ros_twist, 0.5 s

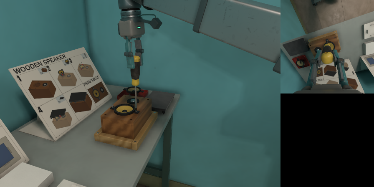R 703 -329 288, -8 2 -100, 26 97 0, 32. Base. Camera 438 286 466, 34 -85 -40, -93 -37 -1

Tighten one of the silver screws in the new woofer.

twist: {linear: {x: 0.000, y: -0.001, z: 0.014}, angular: {x: 0.00, y: 0.01, z: 0.71}}
gripper: {position: 0.001}
cmd_vel: {linear: {x: 0.000, y: 0.000}, angular: {z: 0.000}}
